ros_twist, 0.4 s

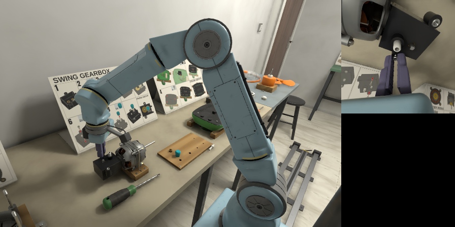R 491 229 89, 1 1 -100, -61 79 0, 8. Base. Camera 16 458 509, 57 -67 -47, -73 -68 7

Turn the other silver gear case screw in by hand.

twist: {linear: {x: 0.008, y: 0.001, z: 0.002}, angular: {x: 0.00, y: 0.01, z: -2.13}}
gripper: {position: 0.000}
cmd_vel: {linear: {x: 0.000, y: 0.000}, angular: {z: 0.000}}
